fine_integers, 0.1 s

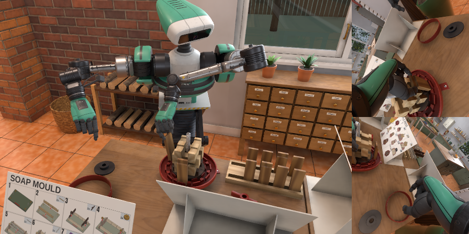R 506 -368 1052, 1 0 -100, 86 51 1, 28, tips 15 17 124, 15 77 125, 6 43 74, -10 40 66, -21 39 60. L 424 -92 981, 15 20 -97, -80 61 0, 21, tips 16 -22 124, 16 -71 125, 6 -45 63, -10 -43 56, -22 -42 51. Base. Camera 1321 -72 1598, -86 2 -51, 3 100 -2
50604,-36799,105191,15586,27218,129,2800,1474,1704,12437,1544,7684,12536,615,4324,7371,-965,3992,6577,-2144,3897,5951,42439,-9209,98127,-12898,26072,1706,2123,1558,-2160,12420,1555,-7098,12534,629,-4468,6296,-1047,-4334,5553,-2218,-4225,5085,0,0,0

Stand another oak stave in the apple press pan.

50607,-36796,105189,15585,27219,128,2841,1458,1709,12438,1547,7724,12539,617,4325,7382,-968,3987,6540,-2071,3943,5971,42662,-9102,97877,-12763,26087,1549,625,1620,-3826,12050,1716,-5490,12162,631,-4472,6291,-1069,-4368,5530,-2178,-4220,5084,2,13,2
